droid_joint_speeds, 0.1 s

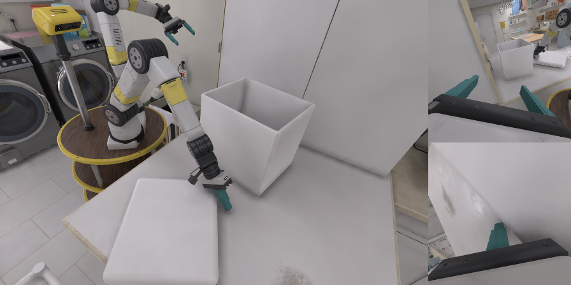R joints 37 27 -17 107 27 6 -118, 488 -663 28, 37 -44 -82, -53 63 -57, 0. L joints 14 -11 -28 109 56 90 48, 432 248 414, 52 -78 -36, -84 -37 -41, 110. Camera 280 -1104 710, 22 75 -62, 97 -22 8

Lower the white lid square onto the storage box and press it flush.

[-0.12, -0.21, -0.11, 0.34, -0.08, -0.05, 0.03, 1.00, 0.00, 0.00, 0.00, 0.00, 0.00, 0.00, 0.00, 0.00]
